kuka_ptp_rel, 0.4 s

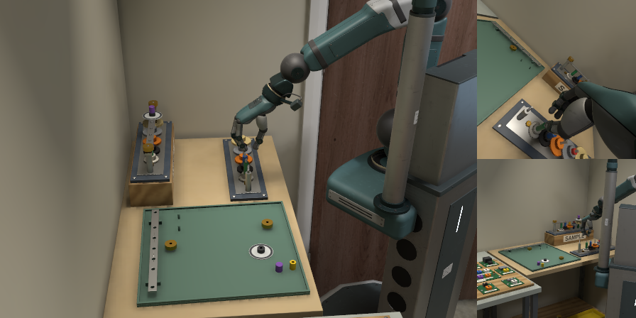R joints -53 -11 134 21 0, 291 328 925, 0 0 -100, 60 80 0, 13, tips 16 33 124, 24 61 125, 6 62 125. Torso joints 470. Base. Camera -689 1231 1641, 65 -57 -49, -66 -75 0

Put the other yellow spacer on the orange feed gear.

PTP_REL {A1 -12.78, A2 0.88, A3 1.48, A4 -2.66, A5 0.09}
GRIP(0.6)
SET_thumb({thumb_x 0.7, thumb_y 9.1, thumb_z -3.2})
SET_index({index_x -0.8, index_y -3.6, index_z -1.3})
SET_middle({middle_x -0.2, middle_y -3.7, middle_z -1.7})
